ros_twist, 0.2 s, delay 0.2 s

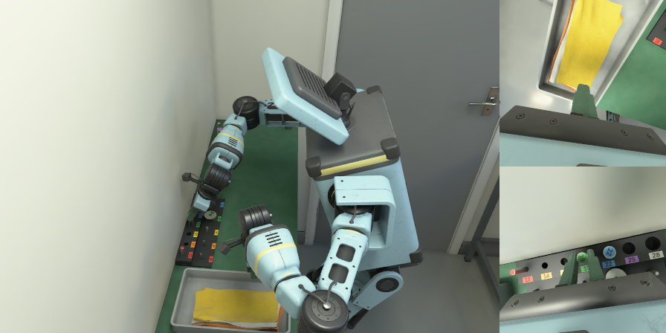R 551 3 71, 49 0 -87, -1 -100 0, 18. L 304 309 152, 0 0 -100, 17 -99 0, 0. Base. Camera 244 1122 1148, 7 -79 -60, -100 -9 0

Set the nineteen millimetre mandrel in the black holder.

right_twist: {linear: {x: 0.001, y: 0.000, z: -0.015}, angular: {x: 0.00, y: 0.00, z: 0.00}}
right_gripper: {position: 0.000}
left_twist: {linear: {x: 0.000, y: 0.000, z: 0.000}, angular: {x: 0.00, y: 0.00, z: 0.00}}
left_gripper: {position: 0.000}
cmd_vel: {linear: {x: 0.000, y: 0.000}, angular: {z: 0.00}}
